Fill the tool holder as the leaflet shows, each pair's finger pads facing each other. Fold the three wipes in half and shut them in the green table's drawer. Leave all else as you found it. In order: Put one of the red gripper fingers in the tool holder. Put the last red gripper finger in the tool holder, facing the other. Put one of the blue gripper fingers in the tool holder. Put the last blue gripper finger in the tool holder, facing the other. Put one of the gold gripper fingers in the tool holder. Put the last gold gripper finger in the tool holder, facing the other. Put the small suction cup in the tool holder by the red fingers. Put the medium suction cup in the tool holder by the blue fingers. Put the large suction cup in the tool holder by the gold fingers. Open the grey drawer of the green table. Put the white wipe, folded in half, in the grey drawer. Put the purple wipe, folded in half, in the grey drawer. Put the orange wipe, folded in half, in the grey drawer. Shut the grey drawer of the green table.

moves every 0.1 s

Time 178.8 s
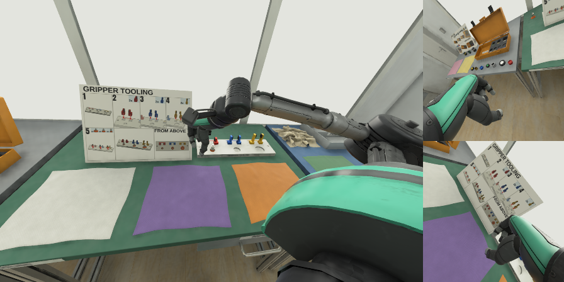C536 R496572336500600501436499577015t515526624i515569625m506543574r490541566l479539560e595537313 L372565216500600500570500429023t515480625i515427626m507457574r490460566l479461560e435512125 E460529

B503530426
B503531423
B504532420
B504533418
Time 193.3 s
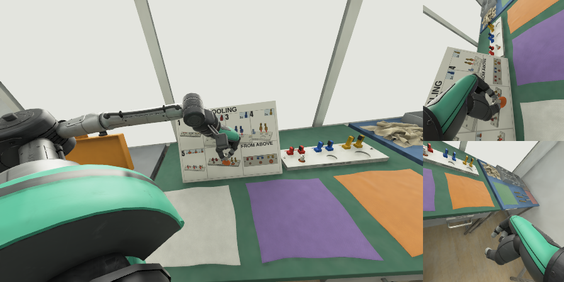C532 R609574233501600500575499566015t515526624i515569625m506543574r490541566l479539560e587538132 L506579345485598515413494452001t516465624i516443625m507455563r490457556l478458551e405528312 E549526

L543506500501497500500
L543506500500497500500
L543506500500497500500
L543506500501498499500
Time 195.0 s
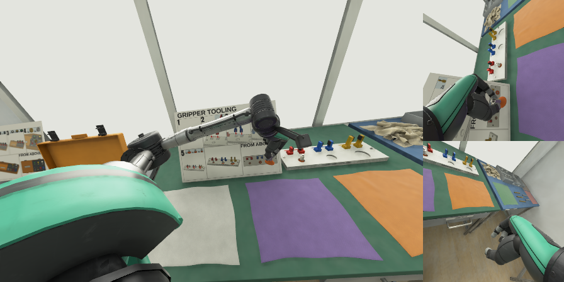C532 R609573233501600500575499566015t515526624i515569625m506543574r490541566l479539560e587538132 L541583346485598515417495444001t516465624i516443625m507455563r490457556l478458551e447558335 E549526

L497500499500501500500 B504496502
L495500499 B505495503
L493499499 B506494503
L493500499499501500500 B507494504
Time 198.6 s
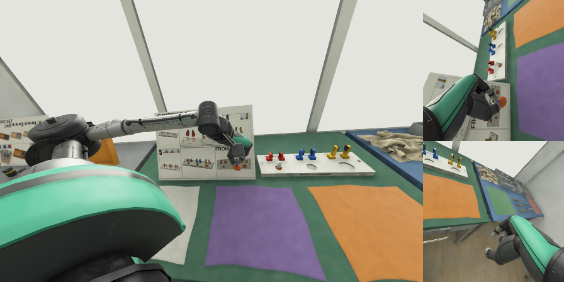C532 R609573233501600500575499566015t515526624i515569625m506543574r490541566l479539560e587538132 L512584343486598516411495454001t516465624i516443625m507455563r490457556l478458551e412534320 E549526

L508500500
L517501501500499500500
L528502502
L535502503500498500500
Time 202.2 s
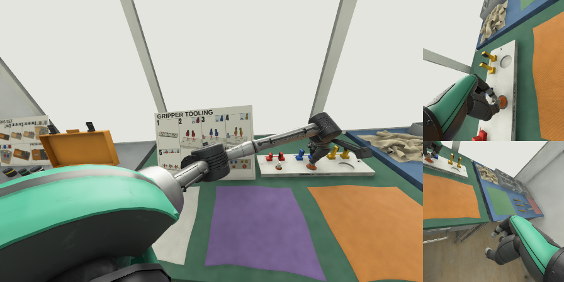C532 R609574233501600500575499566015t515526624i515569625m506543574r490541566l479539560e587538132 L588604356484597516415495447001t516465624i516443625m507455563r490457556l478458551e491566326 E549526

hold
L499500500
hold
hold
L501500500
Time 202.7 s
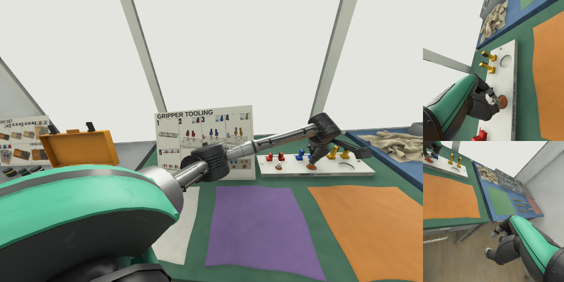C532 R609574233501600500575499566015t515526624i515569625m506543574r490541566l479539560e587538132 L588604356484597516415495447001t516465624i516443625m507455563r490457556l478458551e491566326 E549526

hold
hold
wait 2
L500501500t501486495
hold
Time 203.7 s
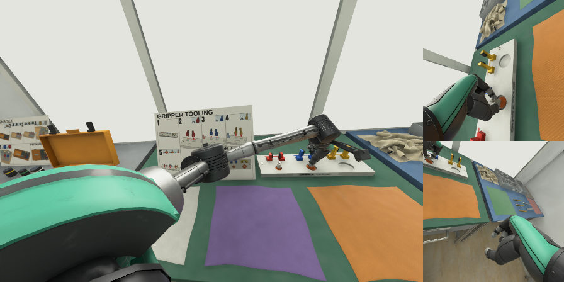C532 R609574233501600500575499566015t515526624i515569625m506543574r490541566l479539560e587538132 L588605356484597516415495447001t516465624i516443625m507455563r490457556l478458551e491567326 E549526

L500502500
L500502500
hold
hold
Lt501489497i502512496
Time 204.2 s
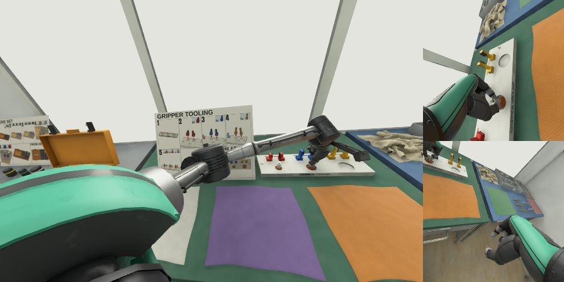C532 R609574233501600500575499566015t515526624i515569625m506543574r490541566l479539560e587538132 L588606356484597516415495447001t515465624i516443625m507455563r490457556l478458551e491567326 E549526

Lt501496499i501504499
Lt500501500i500499500
Lt500501500i500499500
Lt500501500i500498500
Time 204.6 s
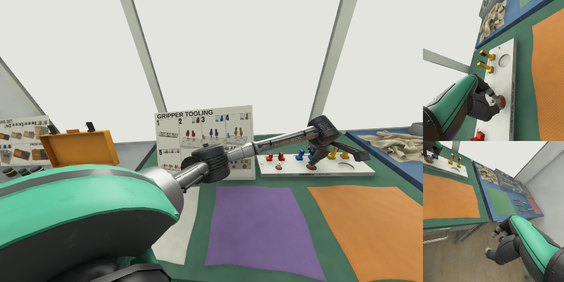C532 R609574233501600500575499566015t515526624i515569625m506543574r490541566l479539560e587538132 L588606356484597516415495447004t515467624i516441625m507455563r490457556l478458551e491567326 E549526

Lt500502500i499498500
Lt500505500i499493500m500500502r500501501l500501501
Lt500509500i499491500r500500503
Lt500506500m500501507r500501504l501502505
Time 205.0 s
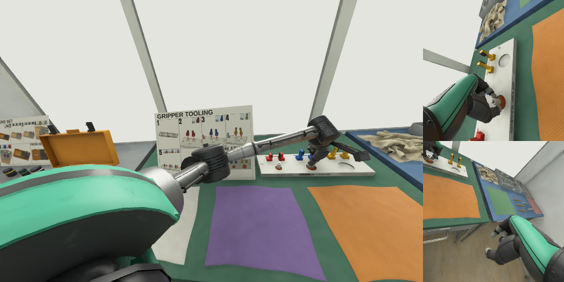C532 R609574233501600500575499566015t515526624i515569625m506543574r490541566l479539560e587538132 L588606356484597516415495447012t515472624i515435625m507455564r490458557l478459552e491567326 E549526

Lt500502500m500501504r500503504l501501503
Li500499500m499501507r500502506l501501506
Lm499500505
Lm500500505r500500504l501501504
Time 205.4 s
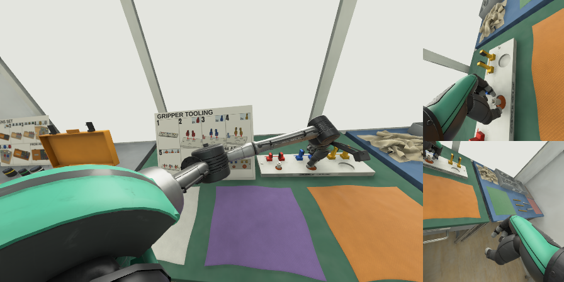C532 R609574233501600500575499566015t515526624i515569625m506543574r490541566l479539560e587538132 L588606356484597516415495447016t515474624i515431626m506457571r490460564l479460558e491567326 E549526

Lm500500502l500500502
Lm500500502l500500501
L500498500t500503500i500497500r500500501
L500491500t500505500i500496500
L499482499i500496500e501490504
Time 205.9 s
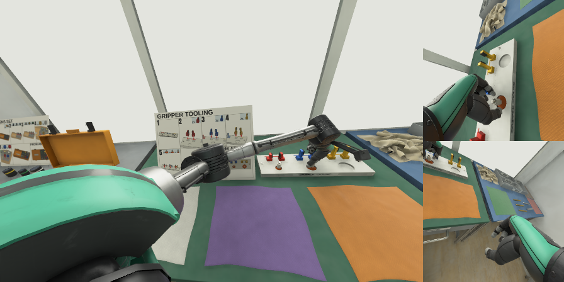C532 R609574233501600500575499566015t515526624i515569625m506543574r490541566l479539560e587538132 L589605356484597516415495447019t515477624i515429626m506457574r490460566l478461559e491567326 E549526

L496472497e498487507
L491467494
L481470488
L473475482
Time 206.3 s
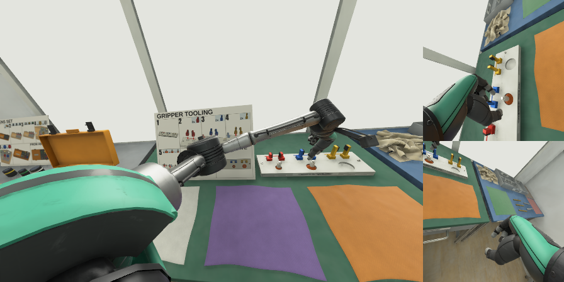C532 R609574233501600500575499566015t515526624i515569625m506543574r490541566l479539560e587538132 L584592353485597517415496447022t515479624i515427626m506457574r490460566l478461559e487562329 E549526

L469479479
L467481480
L464487485499499501500
L460493491498499501500
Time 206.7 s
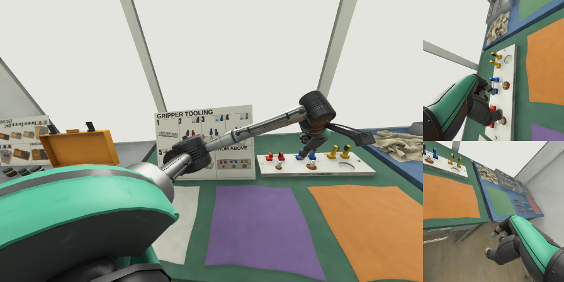C532 R609573233501600500575499566015t515526624i515569625m506543574r490541566l479539560e587538132 L572585346485597517415496447023t515479624i515427626m506457574r490460566l478461559e476563333 E549526

L457495495
L456495496498500500500
L457495496498500500500e457493503
L457495495498500500500
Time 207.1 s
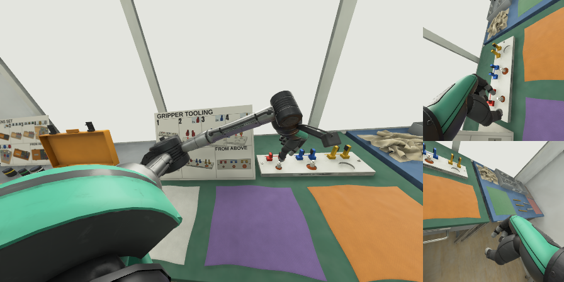C532 R609574233501600500575500566015t515526624i515569625m506543574r490541566l479539560e587538132 L552583343486598515416496446023t515479624i515427626m506457574r490460566l478461559e458562335 E549526

L457495495498500500500
L457496496497500500500
L457496496
L457495496498499500500
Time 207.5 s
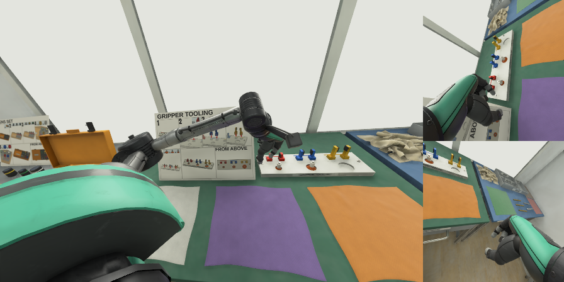C532 R609574233501600500575500566015t515526624i515569625m506543574r490541566l479539560e587538132 L534581341486598512416495447023t515479624i515427626m506457574r490460566l478461559e438556333 E549526

L457495496498499500500
L457495496498500500500
L457495495498500499500
L459494495e452445460
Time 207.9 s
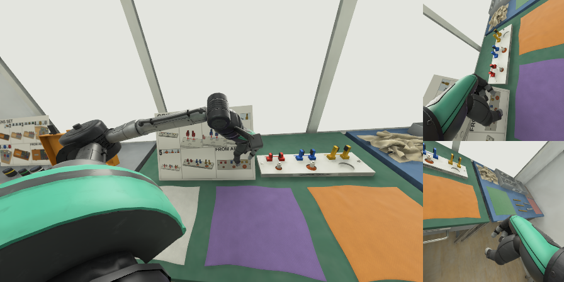C532 R609574233501600500575500566015t515526624i515569625m506543574r490541566l479539560e587538132 L515579339487599511416495446023t515479624i515427626m506457574r490460566l478461559e416538323 E549526

L466495496498500500500
L476497498498500500500
L488498499
L496499500
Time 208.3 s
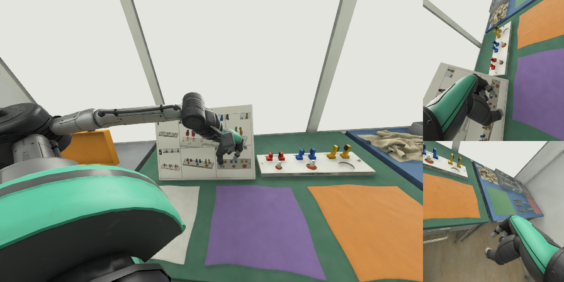C532 R609573233501600500575499566015t515526624i515569625m506543574r490541566l479539560e587538132 L504577338488599509416494446023t515479624i515427626m506457574r490460566l478461559e405524311 E549526

hold
hold
L500500500
B496504498
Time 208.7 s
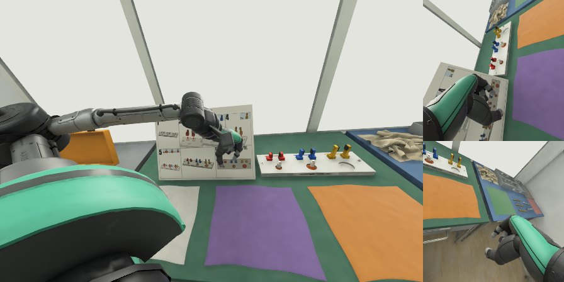C532 R609573233501600500575499566015t515526624i515569625m506543574r490541566l479539560e587538132 L504577338488599509416494446023t515479624i515427626m506457574r490460566l478461559e405524310 E549526

B489510495
B482517492
B475524490
B470529487
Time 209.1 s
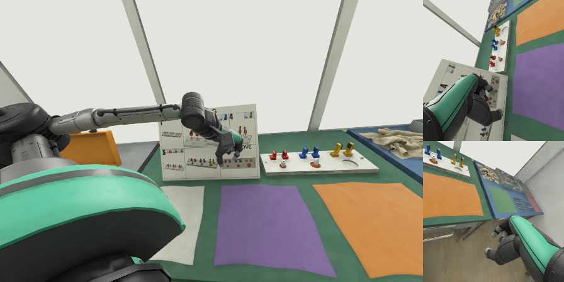C532 R609574233500600500575500566015t515526624i515569625m506543574r490541566l479539560e586538132 L504577338487599509416494446023t515479624i515427626m506457574r490460566l478461559e404524311 E549526

B467532485
B466534485
B465534485
B467531485
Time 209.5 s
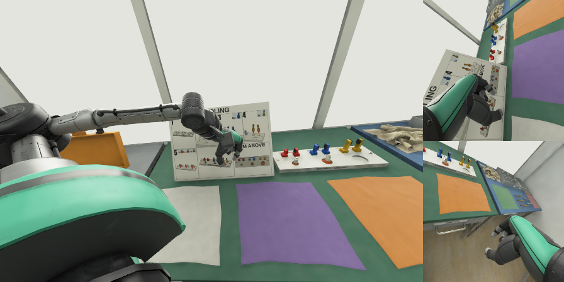C532 R609573233501600500575499566015t515526624i515569625m506543574r490541566l479539560e584538131 L504577338487599509416494446023t515479624i515427626m506457574r490460566l478461559e403524311 E549526

B472527487
B477522490
B484516493
B491508496
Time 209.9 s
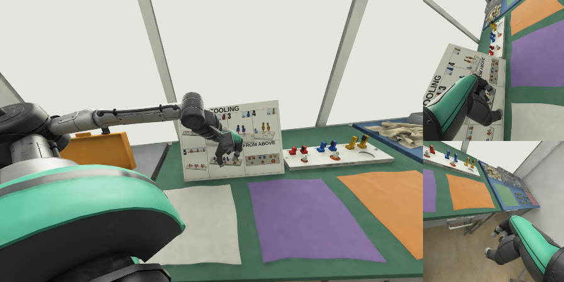C532 R609573233501600500575499566015t515526624i515569625m506543574r490541566l479539560e588538132 L504577338488599509416494446023t515479624i515427626m506457574r490460566l478461559e406524310 E549526

hold
hold
hold
hold
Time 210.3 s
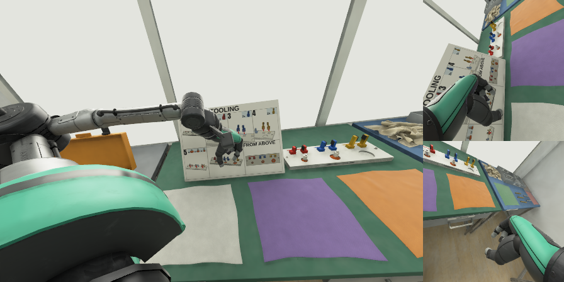C532 R609574233501600500575500566015t515526624i515569625m506543574r490541566l479539560e586538132 L504577338487599509416494446023t515479624i515427626m506457574r490460566l478461559e404524311 E549526

hold
hold
hold
L499499500
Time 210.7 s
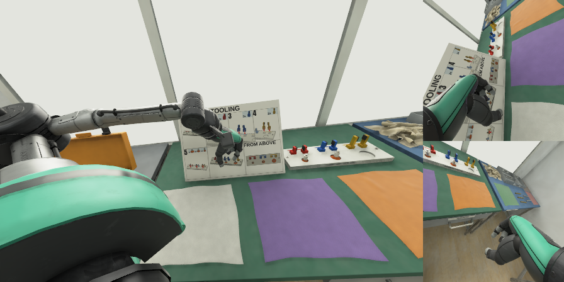C532 R609573233501600500575499566015t515526624i515569625m506543574r490541566l479539560e587538132 L504577338488599509416494446023t515479624i515427626m506457574r490460566l478461559e405524310 E549526

L491498503
L482497506500499499500
L471496509499499498500
L462495512499499498500
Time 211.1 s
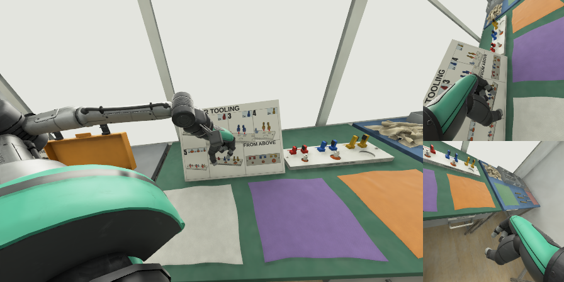C532 R609573233501600500575499566015t515526624i515569625m506543574r490541566l479539560e587538132 L497576340489599508416495446023t515479624i515427626m506457574r490460566l478461559e400519301 E549526

L458494514499499497500
L458494514499499497500
L459495514499499498500
L459495514499499498500
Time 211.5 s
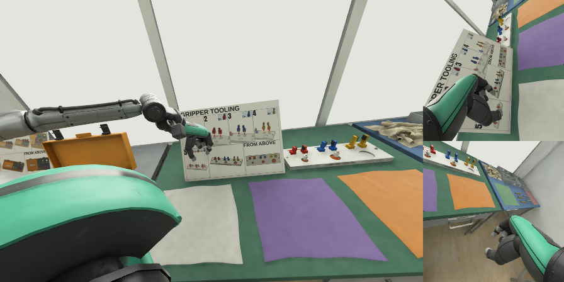C532 R609573233501600500575499566015t515526624i515569625m506543574r490541566l479539560e587538132 L479574346493599507417498444023t515479624i515427626m506457574r490460566l478461559e393516283 E549526

L459495514499499498500
L458494514499499498500
L458494513498499499500
L460495514499499499500
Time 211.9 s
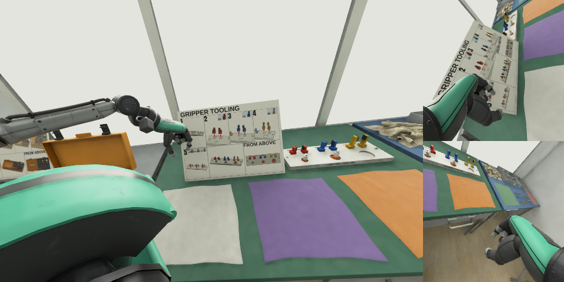C532 R609573233501600500575499566015t515526624i515569625m506543574r490541566l479539560e587538132 L462572352496600505418500443023t515479624i515427626m506457574r490460566l478461559e390520273 E549526

L463499519500501501500
L466503525501504504500
L468506528501506505500
L469506529502507505500
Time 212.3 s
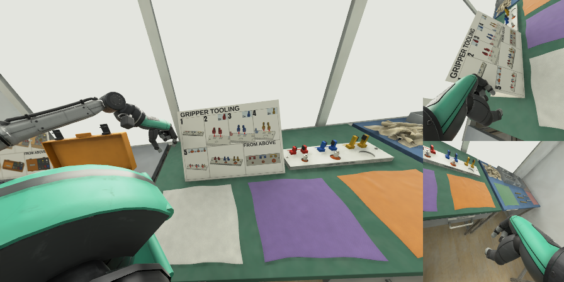C532 R609573233501600500575499566015t515526624i515569625m506543574r490541566l479539560e587538132 L446572362493600506415497447023t515479624i515427626m506457574r490460566l478461559e389524275 E549526

L470506528502507505500
L473507529502506505500
L484510533503506504500
L496514538504507503500
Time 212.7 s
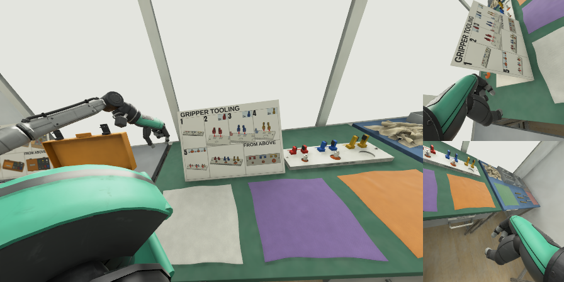C532 R609573233501600500575499566015t515526624i515569625m506543574r490541566l479539560e587538132 L436576375488599510410494456023t515479624i515427626m506457574r490460566l478461559e390528284 E549526

L502515540504506503500
L503515540504506502500
L508514539503507500500
L513513537502507498500
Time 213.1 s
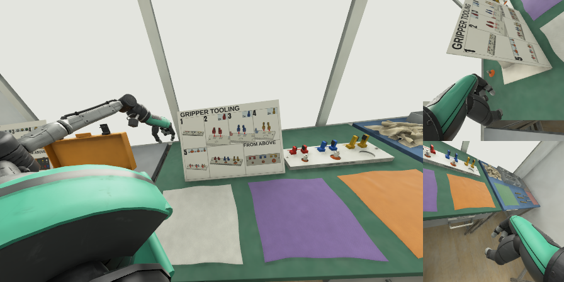C532 R609573233501600500575499566015t515526624i515569625m506543574r490541566l479539560e587538132 L436582390487598515407493464023t515479624i515427626m506457574r490460566l478461559e396532300 E549526

L517513537501507497500
L518512536500508496500
L516510529500507496500
L511507521501504497500
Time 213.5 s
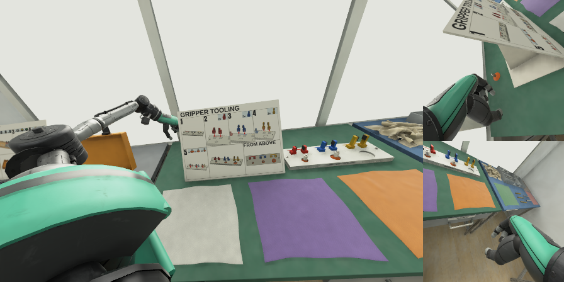C532 R609573233501600500575499566015t515526624i515569625m506543574r490541566l479539560e587538132 L444588407495599516403499476023t515479624i515427626m506457574r490460566l478461559e407537315 E549526

L506503511501502499500
hold
hold
hold
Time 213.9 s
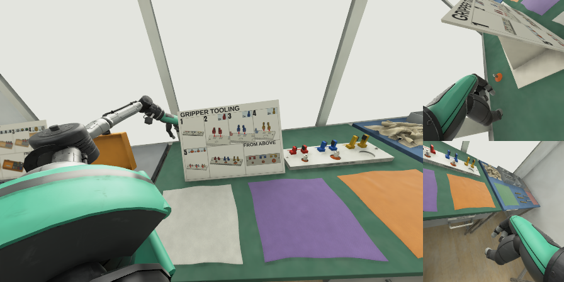C532 R609573233501600500575499566015t515526624i515569625m506543574r490541566l479539560e587538132 L446588410496598517403500477023t515479624i515427626m506457574r490460566l478461559e410538318 E549526

L503501502502502499500
L507503505503505498500
L512505507505508497500
L516507509507511497500
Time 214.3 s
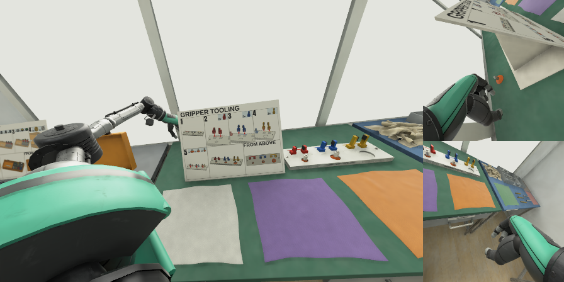C532 R609573233501600500575499566015t515526624i515569625m506543574r490541566l479539560e587538132 L449590412500598521401503484023t515479624i515427626m506457574r490460566l478461559e411539320 E549526

L517508510508512496500
L518508510507512496500
L517508510507511496500
L517508510508511496500
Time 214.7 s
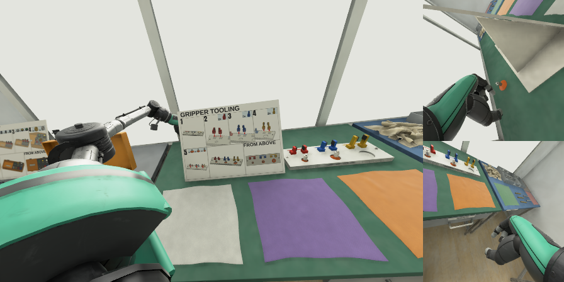C532 R609573233501600500575499566015t515526624i515569625m506543574r490541566l479539560e587538132 L457593417510595531401510502023t515479624i515427626m506457574r490460566l478461559e417541324 E549526

L517508510508512496500
L518508510507512496500
L521508506506510496500
L525508502505509497500
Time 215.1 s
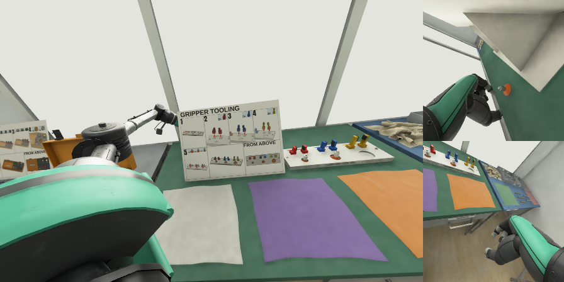C532 R609573233501600500575499566015t515526624i515569625m506543574r490541566l479539560e587538132 L464596421520590537403514519023t515479624i515427626m506457574r490460566l478461559e425545329 E549526

L526508500505508497500
L526508500505508497500
L521506500504507497500
L516504500503505498500
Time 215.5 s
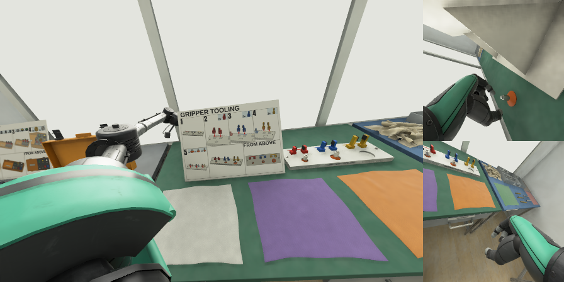C532 R609573233501600500575499566015t515526624i515569625m506543574r490541566l479539560e587538132 L476600421530586541407517533023t515479624i515427626m506457574r490460566l478461559e431548332 E549526

L508503500
hold
hold
hold
hold
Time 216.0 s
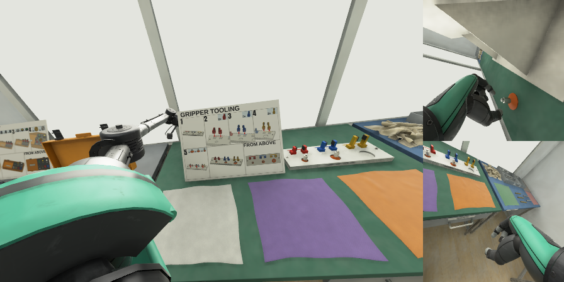C532 R609573233501600500575499566015t515526624i515569625m506543574r490541566l479539560e587538132 L478600421532585542408517535023t515479624i515427626m506457574r490460566l478461559e432548332 E549526

L502502500500501501500
L503505500501501502500
L505509499502501504500
L504511499502501505500
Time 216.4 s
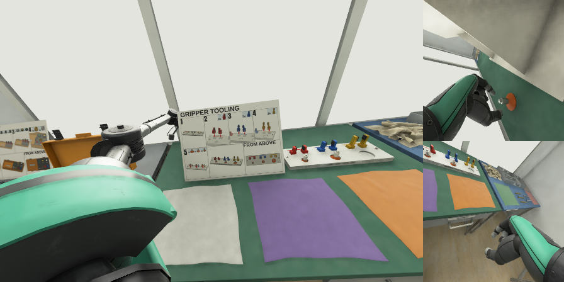C532 R609573233501600500575499566015t515526624i515569625m506543574r490541566l479539560e587538132 L480603421528586543408513536023t515479624i515427626m506457574r490460566l478461559e432549332 E549526

L503513499501501503500
L501513500
L500511500
L500508500
